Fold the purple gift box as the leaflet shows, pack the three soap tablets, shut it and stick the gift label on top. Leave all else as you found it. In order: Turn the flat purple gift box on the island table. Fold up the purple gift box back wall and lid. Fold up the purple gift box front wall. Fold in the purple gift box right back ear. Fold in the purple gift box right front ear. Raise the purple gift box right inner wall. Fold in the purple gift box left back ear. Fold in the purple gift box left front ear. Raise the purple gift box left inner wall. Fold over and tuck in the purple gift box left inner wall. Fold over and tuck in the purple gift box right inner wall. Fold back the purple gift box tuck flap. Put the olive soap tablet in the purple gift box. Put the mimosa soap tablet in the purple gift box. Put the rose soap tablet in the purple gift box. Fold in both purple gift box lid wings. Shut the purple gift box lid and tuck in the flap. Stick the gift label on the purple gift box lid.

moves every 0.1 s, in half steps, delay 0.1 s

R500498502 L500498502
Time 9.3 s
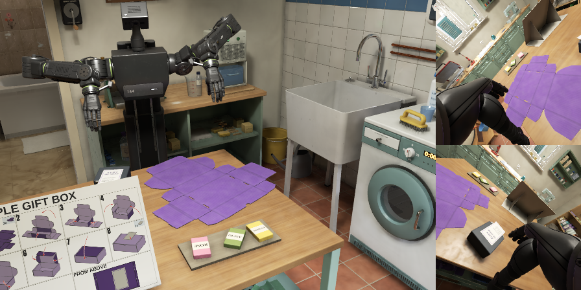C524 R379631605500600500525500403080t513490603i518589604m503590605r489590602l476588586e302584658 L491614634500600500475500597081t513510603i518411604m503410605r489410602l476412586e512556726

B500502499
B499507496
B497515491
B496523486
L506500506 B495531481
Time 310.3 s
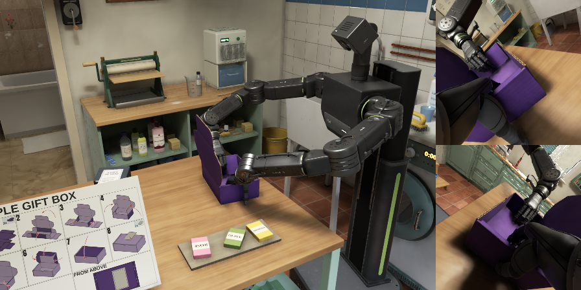C524 R498681602505600498531497405034t513517604i518563605m503564605r490563602l477562592e539623672 L515686554498600503534503406081t512510603i518411604m503410605r489410602l476412586e586623502

Rt500509498i500493498m500495499r500499500l500497500
Rt501511498i500492499m500495499r500498500l500497500
R498500504502502500500t501511498m500495499
Rt501511498i499493499r500498500
R500498504502500498500t501513497i499492498m500496499r500498500l500498500
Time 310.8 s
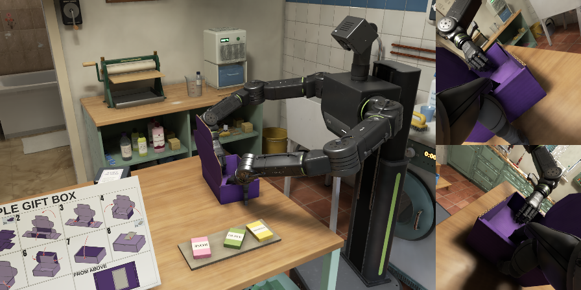C524 R498681603505600500531498405025t513521604i518559605m503559605r490561602l477558592e539622672 L515686554498600503534503406081t512510603i518411604m503410605r489410602l476412586e586623502

R500498504502500498500t501514496i499492498m500495499l500497500
Rt501515496i500491498r500498499
R498498506t501516496i500490498m500495499r500498499l500498500
R498498508502500500500t501517495i500489497m501494499
Rt502518494i500488497m501493498l500498500
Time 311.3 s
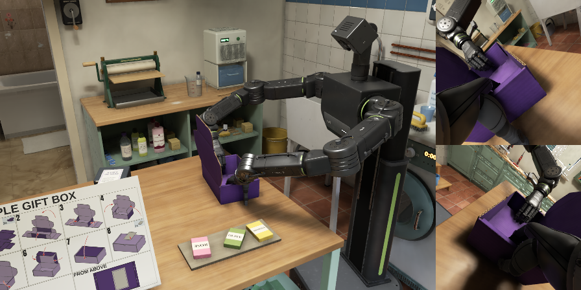C524 R498681603506600501531499405020t513525604i518557605m503558605r490558601l477554592e539622672 L515687554498600503534503406081t512510603i518411604m503410605r489410602l476412586e586623502

Rt502519493i500486496m500492498r500499500l500498500
Rt502520493m500491498 Lm499502502
Rt502522492i499485496r500499500 Lm499503502
Rt502523491i499485495m501491497r500498500 Lm499504502
Rt502525490i499485495
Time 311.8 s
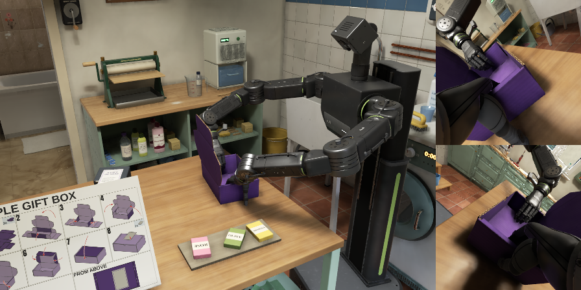C524 R498681604506600502531500405018t513525604i518556605m503556605r490557601l477553592e539622672 L515687554498600503534503406081t512510603i518411604m503408605r489410602l476412586e586623502

Lm499505502
Rt502526488i499484494m500491496r500498500l501499500
Rt503527488i499483494m500490496 Lm499506502
Rt503528487r500497499l500498500
Rt503529486i499482493
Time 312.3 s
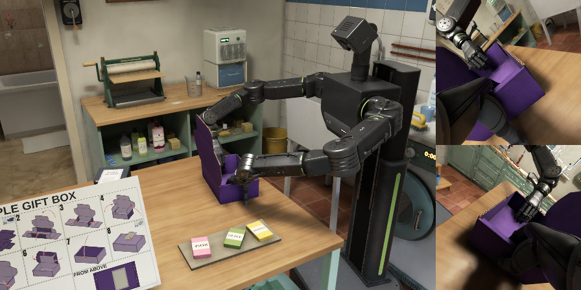C524 R498681604506600502531500405017t513525604i518555605m504556605r490556602l477553592e539622672 L515687555498600503534503406081t512510603i518411604m503409605r489410602l476412586e586623502

Lm499507502
Rt503530485i499481493m500489496l500498499
Lm500507503
Rt504532484i500481493m500490497r500498500l501498500
Rt504532484i500482493m500491497r500498500
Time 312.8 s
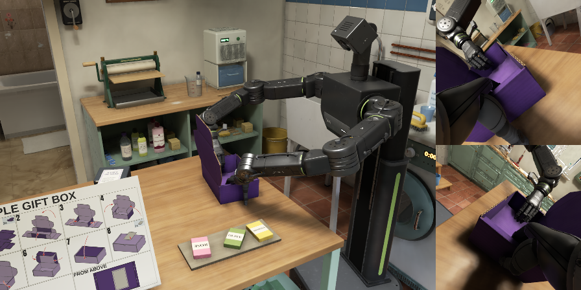C524 R497681605506600502531500405010t513528603i517551604m503551604r490554601l477551591e539622672 L515686555498600503534503406081t512510603i518411604m503410605r489410602l476412586e586623502

Rt505533482i500483493m500492497r500498500l500499500 L504506498
Rt505532482i499483493m501492497r500498500l500499500 L504494498t501500500
Rt505533481i498482492m501491497r500498500l500499500 L504464496
Rt504533480i496481491r500497500 L504432498
Rt505534479i499478489m500488495l500498499 L504396500m500500499e502442492
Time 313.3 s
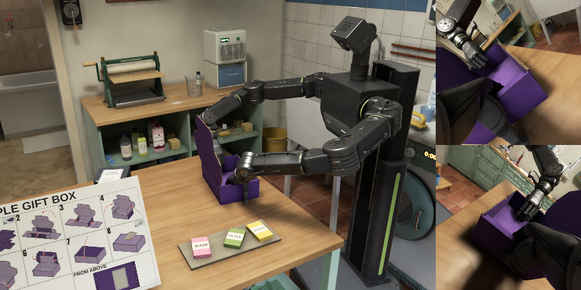C524 R497681604506600502531500405003t513533603i517549605m504549604r490551601l477550592e539622672 L515683554499600501534501406081t513510603i518411604m503415608r489410602l476412586e587621501

R504498502500500500500m500487494r500497499 L504376502498498500500m500496498e504436492
L506372510502490502500m500495498e512430488
R502500502 L507378522508478506500
L513404538513458515500
R502500500 L516432553519444521500
